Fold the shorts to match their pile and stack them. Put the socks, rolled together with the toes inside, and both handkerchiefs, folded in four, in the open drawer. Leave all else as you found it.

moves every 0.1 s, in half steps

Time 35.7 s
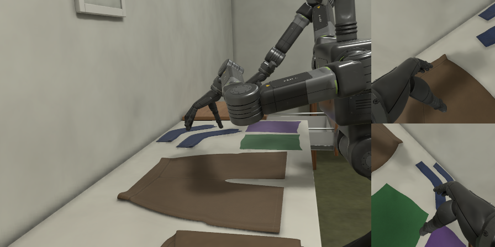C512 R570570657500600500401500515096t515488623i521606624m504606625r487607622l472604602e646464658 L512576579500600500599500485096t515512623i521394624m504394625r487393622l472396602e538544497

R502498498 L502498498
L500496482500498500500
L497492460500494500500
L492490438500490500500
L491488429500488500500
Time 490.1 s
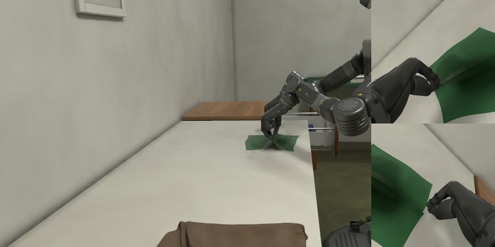C512 R596598667500600500403500525000t515542624i524549625m506549625r490541559l479541553e663574723 L582598614500600500597500475000t515461625i525449626m507449626r490457556l478458551e626565533

Rl500499503
Rt500503499 L502498502
Rl500500501
Ri501501500m499500500r500500501
Rt500503499m500501500
hold
Rt500502499
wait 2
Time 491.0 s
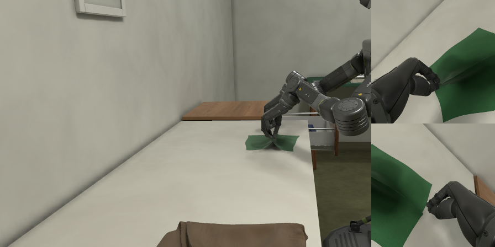C512 R595598667500600500403500525000t514542624i524548625m506550625r490541564l478540558e663574723 L582598614500600500597500475000t515461625i525449626m507449626r490457556l478458551e626565533

Rm500499500
Rt500503499
Ri501502500r500500499l501500499
Rt500502499
hold
Ri501503500m500501500
Rm499500500
Rt500503499
Ri500502500m500499500
Rr500500499l500500499
Rt500503499
Ri501502500r500500499
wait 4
Rt499502499
Ri501503501
hold
Rt500503498i501503500
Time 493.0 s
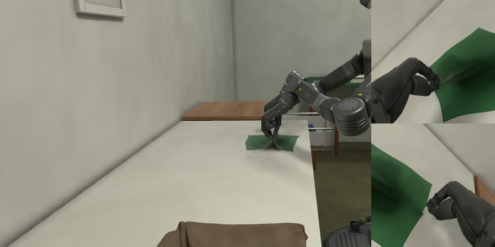C512 R595598667500600500403500525000t514542624i525549625m506550625r490541562l479539556e663574723 L582598614500600500597500475000t515461625i525449626m507449626r490457556l478458551e626565533

Rt500502499m500501500
R502502498t499496500i501507501m500506500r500500501l500500501
R503506496t499486501i502516502m500514501r500500502l500500502
R503508494t499481501i502522502m500519502r500499503l500500503
R503508496502502500500t500484500i501518499m500516500r500499503
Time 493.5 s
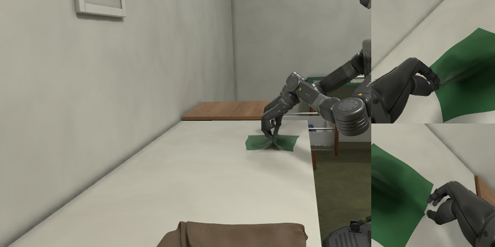C512 R596599666500600500403500525022t513527624i526565627m506565626r490540564l478539558e663574722 L582598614500600500597500475000t515461625i525449626m507449626r490457556l478458551e626565533

R503510496i499511499m500509500r500500502
R503512496t501497500i498503499m500503499r500500502l501500501
R501512496
R502514498t501501501
R502514498
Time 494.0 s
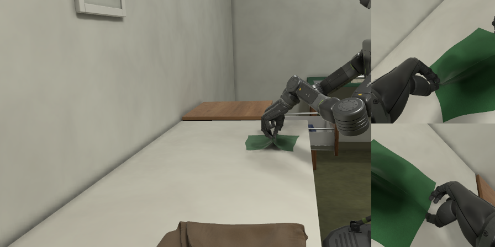C512 R596603665500600501403500526033t514522624i524571626m506570625r490540566l479539559e664576721 L582598614500600500597500475000t515461625i525449626m507449626r490457556l478458551e626565533

R502512498
R502512498m501499500
R502512500
R502510500
R502506502
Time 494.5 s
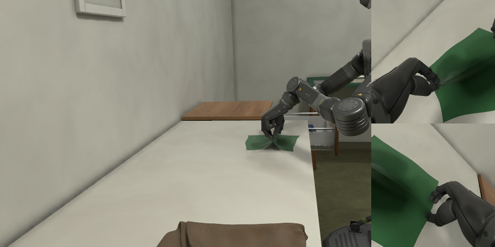C512 R596607665500600501403500526032t514523625i524571626m507570625r490540566l479539559e665577721 L582598614500600500597500475000t515461625i525449626m507449626r490457556l478458551e626565533

R502502500
R502500502
hold
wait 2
R502500500
R502502500
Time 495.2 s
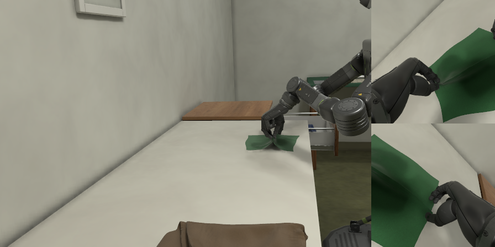C512 R596608665500600501403500526032t515523625i524571626m507570625r490540566l479539559e665578721 L582598614500600500597500475000t515461625i525449626m507449626r490457556l478458551e626565533

R502504500
R502502502
R502502502
R502502502
R502504502
Rt501501500i500499500
Ri500499499
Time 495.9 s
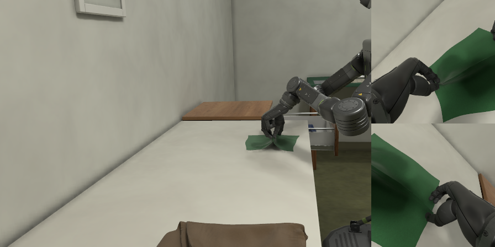C512 R596608665500600501403500526031t515523625i524569625m507570625r490540566l479539559e666578721 L582598614500600500597500475000t515461625i525449626m507449626r490457556l478458551e626565533

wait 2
R502504502
Rt501504500i500498501m500496500
Rt500506500i500497501m500495500
Ri500496500m500495500
Rt500506500i500494500m500495500
R502502502t500505500i500494500m500495500
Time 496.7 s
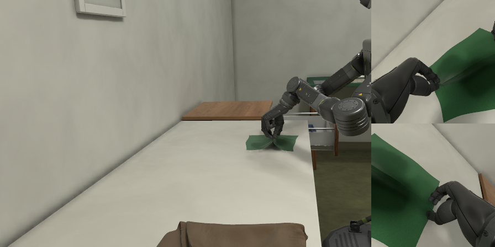C512 R596608664500600500403500526021t515528625i524565625m507564625r490540566l479539559e665578721 L582598614500600500597500475000t515461625i525449626m507449626r490457556l478458551e626565533

Rt500505500i500495500m500495500
Rt500505500i500494500m500495500
Rt500505500i500494500m500495500
Rt501505500i500494500m500495500
R502504502t501506500i500493500m500494500
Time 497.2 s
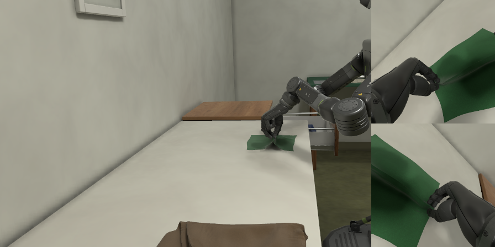C512 R596608665500600501403500526006t515535625i524556626m507556626r490540566l479539559e665578720 L582598614500600500597500475000t515461625i525449626m507449626r490457556l478458551e626565533

Rt500506500i500493500m500494500
Rt500506500i500493499m500494500
Rt500507499i499494498m500494499
R504504501t500506498m499497498
R504504501t501511496i498494498m499495497r500501498l500500499
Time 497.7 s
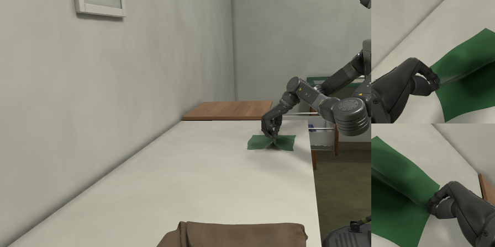C512 R596608664500600501403500526000t515538626i525550626m507551626r490540566l479539559e665578720 L582598614500600500597500475000t515461625i525449626m507449626r490457556l478458551e626565533

Rt501515495i497493497m499493496r500500497l500500497
Rt502516495i497492497
R502502502r500500497
Rr500500497l501501498
Rl501501498
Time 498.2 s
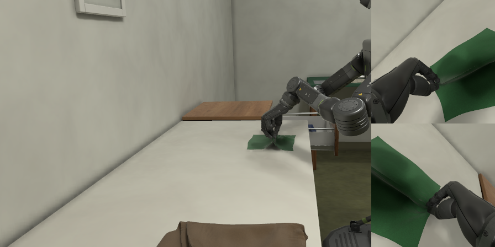C512 R596608664500600501403500526000t515539625i524550626m507552626r490540563l479539557e665578720 L582598614500600500597500475000t515461625i525449626m507449626r490457556l478458551e626565533

Rr500500497l501501498
R502504502l500500498
Rr500501497l500500498
Rl500500498
Rr500501498l500501498
R502502502r500501498
hold
R502504502r500501499l500501499
Rr499501499
hold
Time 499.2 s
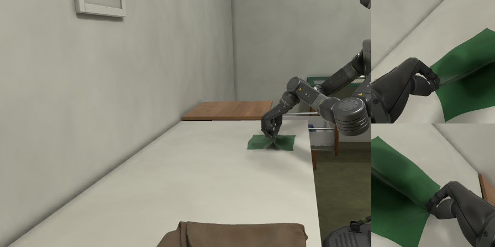C512 R596608664500600501403500526000t515539625i524550626m507552626r490542556l478542551e665578720 L582598614500600500597500475000t515461625i525449626m507449626r490457556l478458551e626565533

Rr499501499
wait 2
R502492504r500501500 L500494500
R504480503 L500490500
R502468504 L502486500
R502462504498498500500 L504484500500502500500
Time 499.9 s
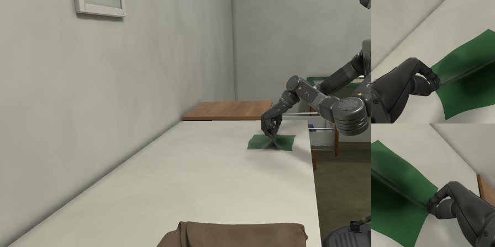C512 R596604665500600501403500526000t515539625i524550626m507552626r490543556l478542551e665577721 L582596614500600500597500475000t515461625i525449626m507449626r490457556l478458551e626565533

R504458503 L504482500
R505456505 L502478500500502500500
R507452505 L504472501500502500500
R509450505 L506468503500504500500
R513450504500498500500 L511464507
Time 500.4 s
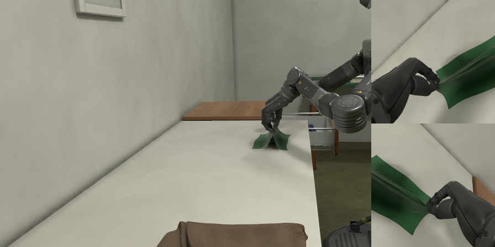C512 R597592666500600500403500525000t515539625i524550626m507552626r490543556l478542551e662574722 L583590614500600500596500472000t515461625i525449626m507449626r490457556l478458551e625563533

R515452506 L513462508
R517454508e489478509 L517462510498502500500
R517456510 L517462510498504500500
R520462512 L518464512
R522466515 L520468516500502500500
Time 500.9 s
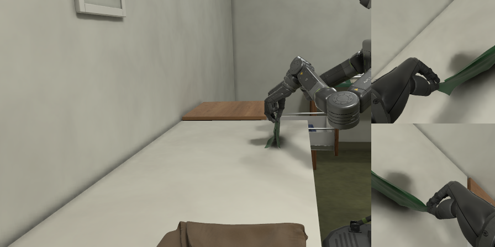C512 R601581668500600500403500524000t515539625i524550626m507552626r490543556l478542551e660569724 L586581617500600499595500470000t515461625i525449626m507449626r490457556l478458551e622560536

R524470517e503478524 L523472519e484488516
R525474519e502466534 L523474519500502498500e484488518
R525478519e504462536 L522476517
R522482517e506466533 L520480518500502500500
R513488510e504478520 L513486510
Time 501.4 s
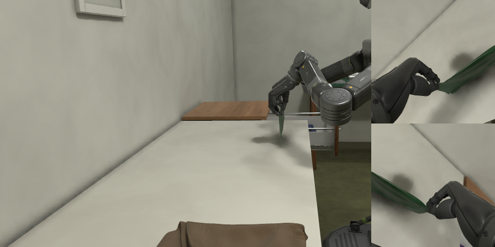C512 R607576673500600500403500524000t515539625i524550626m507552626r490543556l478542551e661561731 L592575621500600499595500468000t515461625i525449626m507449626r490457556l478458551e618558541

Re501492508
hold
hold
hold
hold
